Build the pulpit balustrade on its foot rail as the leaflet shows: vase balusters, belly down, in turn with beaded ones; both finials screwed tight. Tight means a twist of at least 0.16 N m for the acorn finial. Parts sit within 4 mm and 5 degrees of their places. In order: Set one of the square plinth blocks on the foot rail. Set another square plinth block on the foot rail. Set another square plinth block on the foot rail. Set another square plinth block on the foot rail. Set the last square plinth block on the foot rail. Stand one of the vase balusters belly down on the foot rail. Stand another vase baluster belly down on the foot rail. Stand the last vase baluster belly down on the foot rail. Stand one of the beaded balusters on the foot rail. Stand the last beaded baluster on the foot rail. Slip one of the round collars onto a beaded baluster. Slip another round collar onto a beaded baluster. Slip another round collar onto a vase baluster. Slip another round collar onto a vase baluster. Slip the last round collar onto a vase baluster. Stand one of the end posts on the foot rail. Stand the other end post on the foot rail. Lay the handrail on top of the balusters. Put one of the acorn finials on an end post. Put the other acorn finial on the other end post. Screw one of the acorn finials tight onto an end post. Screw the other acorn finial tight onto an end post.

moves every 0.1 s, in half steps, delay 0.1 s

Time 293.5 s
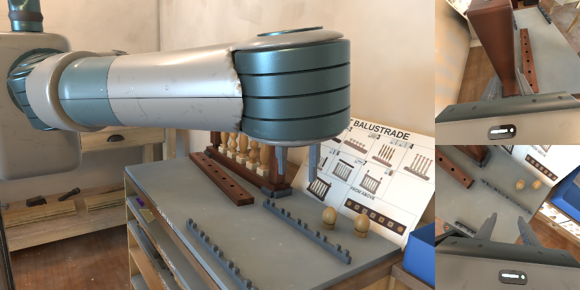C519 R547578425515597521582500443061e516515328 L502585588539564434413500450040e398531598

hold
hold
L498506499
L498516499
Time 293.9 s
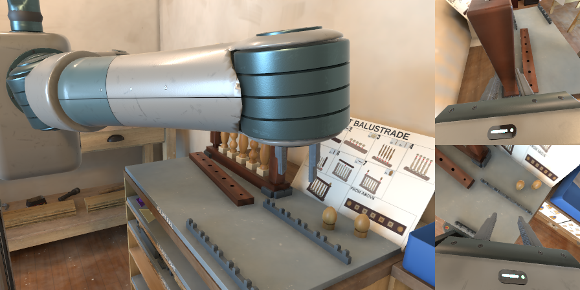C519 R547578425515597521582500443061e516515328 L502585588539564434414500450040e398530597

L500522497
L498520499
L498512499
hold
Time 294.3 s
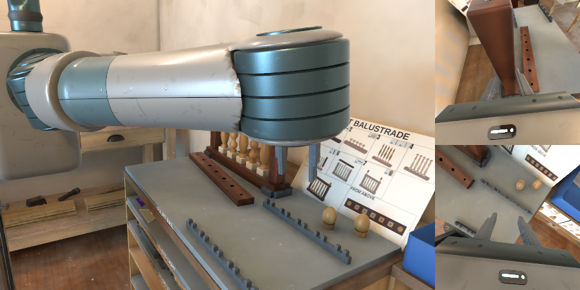C519 R547578425515597521582500443061e516515328 L502589588539564434414500450040e399532597

hold
hold
L497498497501500498511
hold
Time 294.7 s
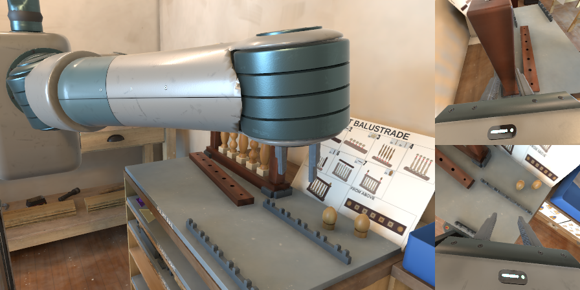C519 R547578425515597521582500443061e516515328 L502589588538564434414500450041e399533597

hold
hold
L496498502
L486490519
L473478540
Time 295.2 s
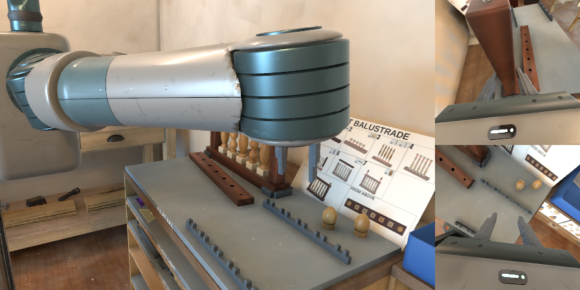C519 R547578425515597521582500443061e516515328 L502589588539564434414501450051e399533597

L455466559e496486505
L437462564e482482508
L423466547e454480513
L416474520500500500523
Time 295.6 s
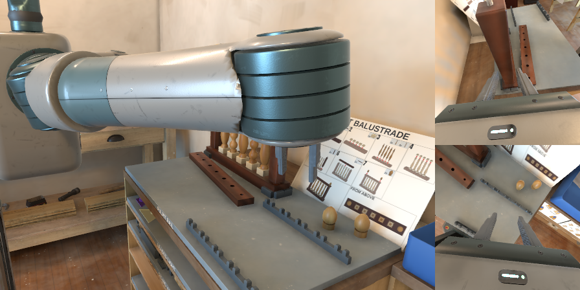C519 R547578425515597521582500443061e516515328 L496585597539564434414501450051e396531598

L426482497
L438492481
L438498462
L429502444502502501500
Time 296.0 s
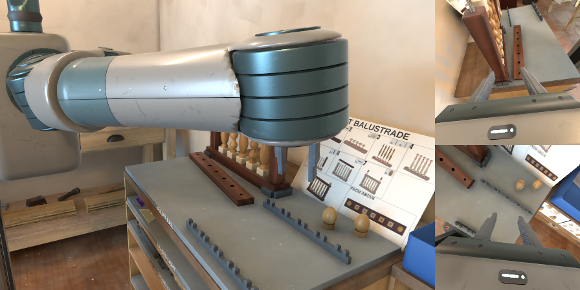C519 R546577425515597521582500443061e516515328 L483582598539564434414501449074e382528601

L423508423505502504500
L430514403510504506500
L458524387515506507500e452486498
L490530380521506510500
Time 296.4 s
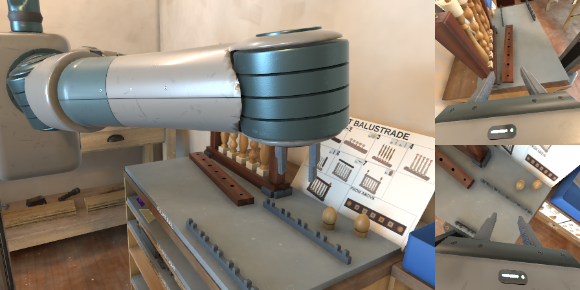C519 R546578425515597521582500443061e516515328 L471583587537567436413501450074e366528601

L525536382522506511500
L550538387524506512500
L564540394525506514500
L572540398526506512500e624476491
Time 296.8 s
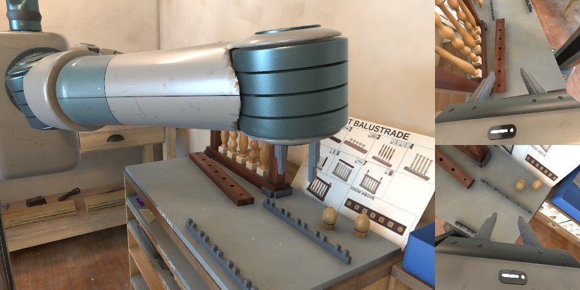C519 R547578425515597521582500442061e516515328 L473590567530577444412501453074e368525601

L573538400526506512500e638468481
L575538401526506512500
L574538402526506512500
L574540405526506509500
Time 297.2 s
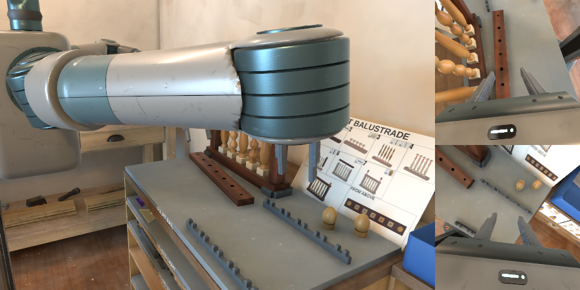C519 R547578425515597521582500443061e516515328 L486597550521587456410500457074e391520599

L567548413523506510500
L557558425520506507500
L537562450513504506500e594510455
L521556473509502502500
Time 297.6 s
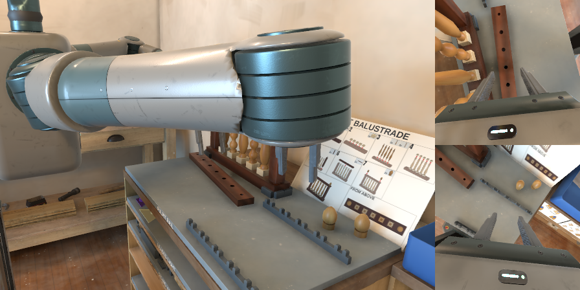C519 R547578425515597521582500443061e516515328 L499606534514594468408500460074e415518591

L506536490
hold
hold
hold
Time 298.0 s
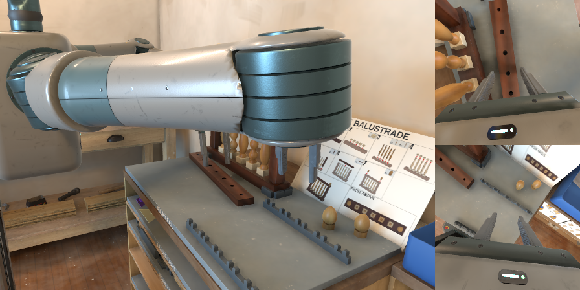C519 R547578425515597521582500443061e516515328 L502613531512595471408500461074e422520587

hold
hold
hold
L497498503
hold
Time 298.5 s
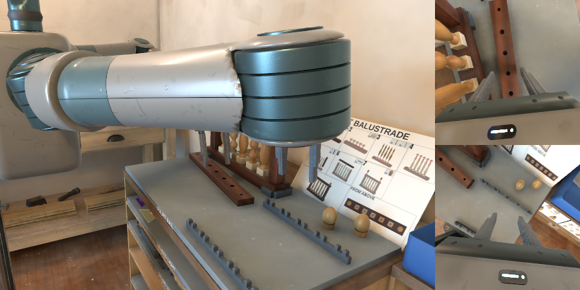C519 R547578425515597521582500443061e516515328 L502613531512595471408500461074e422520587

L497500503
hold
hold
L497498500
hold
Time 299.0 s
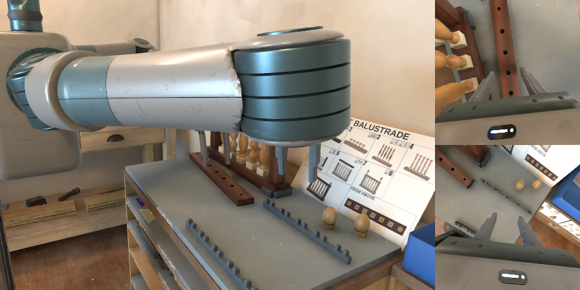C519 R547578425515597521582500443061e516515328 L502613531512595471408500461074e422520587

L497508500
L496528499
L496546499500498500500
L496554499
L497544500
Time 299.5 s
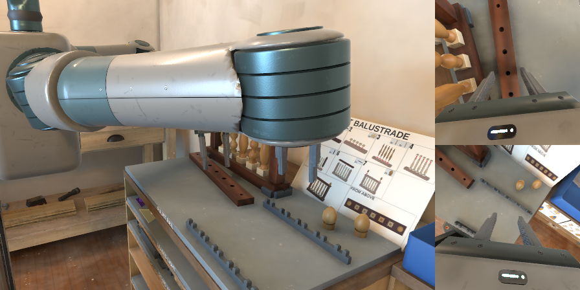C519 R547578425515597521582500443061e516515328 L502617531512595472408500461074e423522587

L497526500
hold
hold
L497498500500500500468
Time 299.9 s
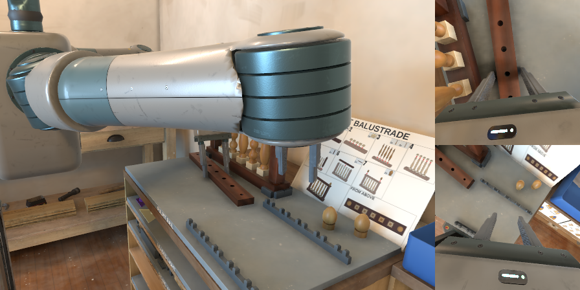C519 R547578425515597521582500443061e516515328 L502623531512595472408500460074e424526587

hold
hold
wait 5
R496498499
hold
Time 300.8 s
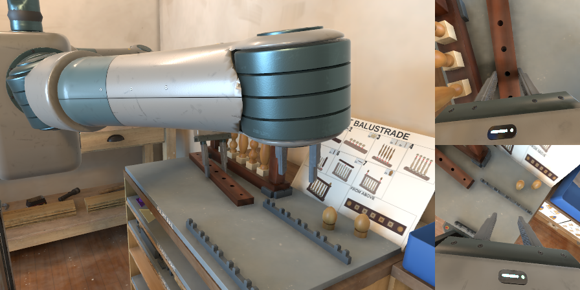C519 R547578425515597521582500443061e516515328 L502623531512595472408500460056e424526587

hold
R497498500
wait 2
R512504505497484497495 L497470500
R528510511494466498500 L497440500
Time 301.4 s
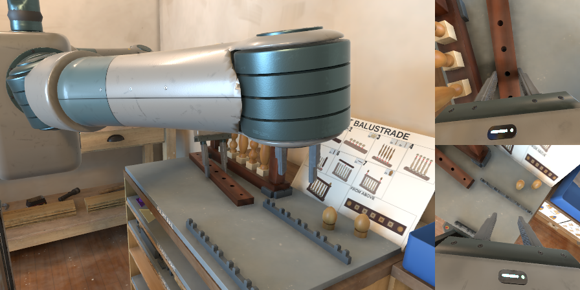C519 R547578425515597521582500443061e516515328 L502623531512595472408500461056e424526587

R547518519491444495500 L498400499
R560522522490430497500 L496374499e485430503
R568526525488420495500 L494358500500498500500
R571526524488416495500 L493352499
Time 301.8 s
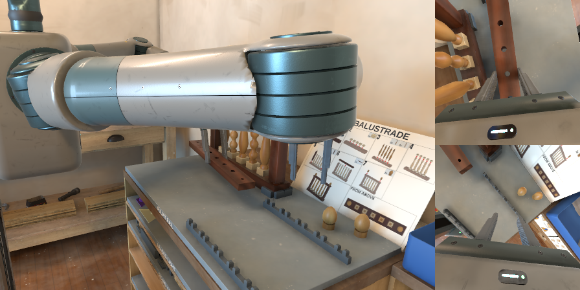C519 R555581428509597520596496473056e519515333 L502607531512595472408500460056e421518588

R571526524487416494500 L491354498500496500500
R573526523488416492500e540502576 L491354498498496499500e477430496
R573528523488416492500 L489354498498494499500e475430495
R573528523488416492500 L489354498e479430490
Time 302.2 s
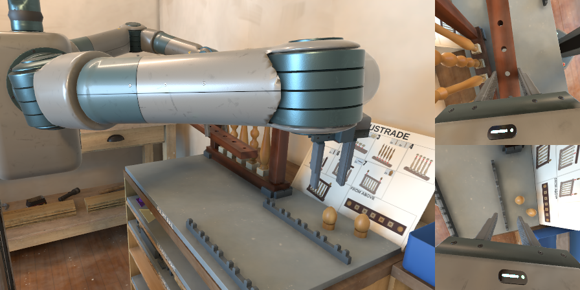C519 R568586432502599516597494524056e526516344 L501582531513595472409500458056e417505588

R574526524487416494500 L493354499500494500500e486434485
R575526523487416494500 L500356503e489436482
R575526523487414494500 L511358509500494500500e502442476
R574530521488416492500 L525362517500494500500e512446471
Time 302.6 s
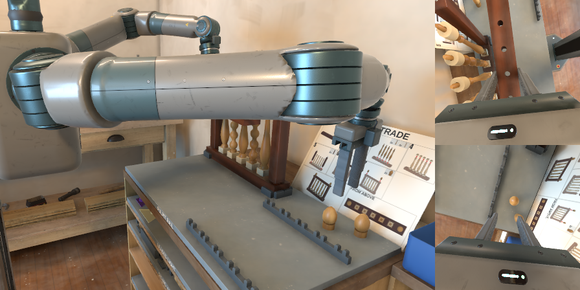C519 R582591436498600509573495568056e532517359 L500558531514595473411501455056e413493586

R571540522488420492500 L545370528500494500500e528454464
R564550518488430492500 L562384535498494499500e545462457
R545558512491448495500 L571410543e553476456
R526556507495470496500 L574434543e562488456
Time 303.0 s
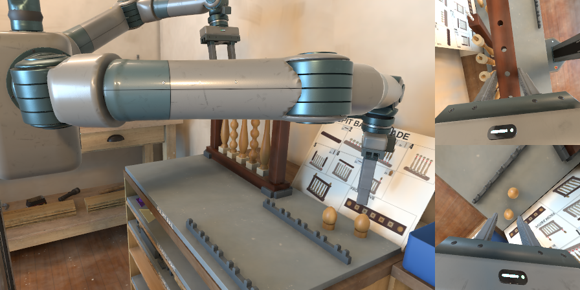C519 R594599440499600502535499594056e536521375 L509536536515595473412500452056e416484580

R511536502498486496500 L565458538501496498500e558498460
R501516498 L555476531e554504465
L547500528e549514471
L543520527e546524477
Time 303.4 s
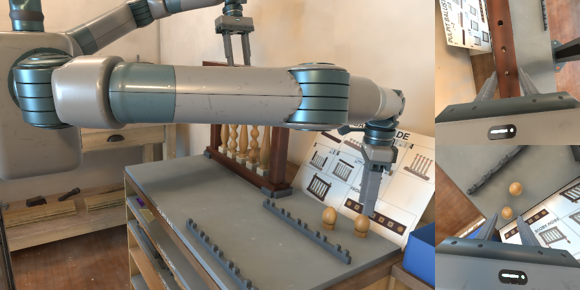C519 R597606441500600501526499597056e536525380 L520530543515595473413500451056e425482574

L533538520e536530489
L519544514e523530498
L506532508e513520500
hold
